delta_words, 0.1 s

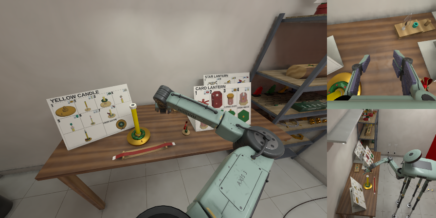R -2 429 573, 0 79 62, 100 0 0, 60. Base. Camera 1342, 0 59 81, 100 0 0

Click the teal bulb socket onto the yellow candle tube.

R right 0 B500501499
